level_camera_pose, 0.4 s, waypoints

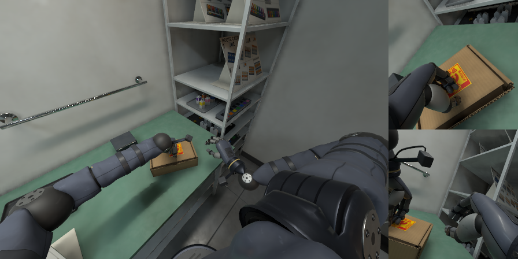R 68 476 406, -53 59 62, -12 -77 63, 17, tips 15 31 125, 20 63 125, 5 63 125, -13 63 122, -27 65 110. L -100 550 423, 13 99 -3, 19 -5 -98, 12, tips 14 -33 124, 21 -60 125, 4 -60 125, -13 -61 121, -28 -63 110. Base. Head -34 42. Camera 1441, 0 67 75, 100 0 0
R517619352447559562488423563017t500500500i500500500m500500500r500500500l500500500 L475637356513599497519495402012t500500500i500500500m500500500r500500500l500500500 B500500500 E500500

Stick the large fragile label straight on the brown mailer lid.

Rr500499500 L475630356513599497519495402013m500499501
